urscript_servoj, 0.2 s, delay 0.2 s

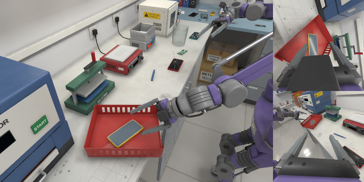R joints 15 -18 92 72 75 107, 392 -59 273, 44 82 -37, 78 -55 -31, 80. L joints 42 9 109 40 39 22, 497 533 134, 77 22 -60, 64 -23 74, 80. Torso joints 278. Camera 288 977 670, 35 -70 -62, -90 -44 0
servoj([0.2538, -0.3140, 1.5992, 1.2531, 1.3049, 1.8605]) # right
rq_move(0) # right
servoj([0.7342, 0.1626, 1.8970, 0.7059, 0.6837, 0.3844]) # left
rq_move(0) # left
set_torso([0.278])

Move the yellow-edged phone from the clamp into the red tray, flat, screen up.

servoj([0.7639, 0.1120, 1.8031, 0.7329, 0.7032, 0.3494]) # left
